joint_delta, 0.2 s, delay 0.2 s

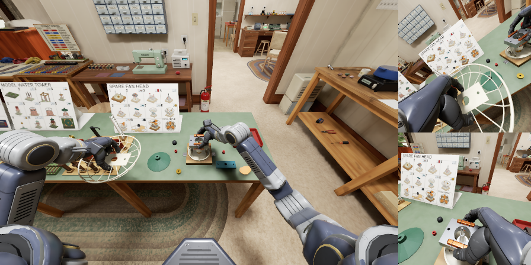R joints 26 41 -55 95 35 -67 51, 546 -7 117, 0 57 -82, 100 0 0, 63, tips 14 8 124, 23 86 125, 5 86 125, -10 43 56, -22 42 51. L joints 83 55 -57 126 61 -99 21, 383 310 194, 0 -6 -100, -100 0 0, 33, tips 15 -14 124, 16 -79 125, 6 -45 63, -10 -42 56, -22 -42 51. Torso joints 565. Base. Head 0 45. Camera 107 -7 610, 71 0 -71, 0 -100 -1

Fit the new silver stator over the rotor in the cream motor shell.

R510458487479480544472485t506545488i499479498m500477495r500500500l501500500 L501500500501501500500485t501486498i501515498m500500500r500500501l500500500 B500500500 E499500
